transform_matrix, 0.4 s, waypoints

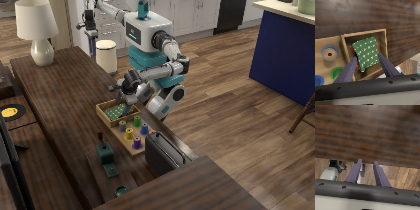R 346 -214 853, 0 1 -100, 0 -100 -1, 40. L 455 456 835, 1 -50 -87, 2 -87 50, 72. Base. Camera 955 1580 1659, -45 -70 -55, -85 52 3
right matrix: 1.000 0.001 0.004 0.346 0.001 -1.000 0.007 -0.214 0.004 -0.007 -1.000 0.853; gripper: 0.040
left matrix: 1.000 0.015 0.014 0.455 0.021 -0.866 -0.500 0.456 0.005 0.501 -0.866 0.835; gripper: 0.072
base: 0.000 0.000 0.000

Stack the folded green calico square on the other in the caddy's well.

right matrix: 1.000 0.001 0.005 0.346 0.001 -1.000 0.008 -0.214 0.005 -0.008 -1.000 0.852
left matrix: 0.911 -0.405 -0.077 0.453 -0.403 -0.836 -0.373 0.458 0.087 0.371 -0.925 0.842
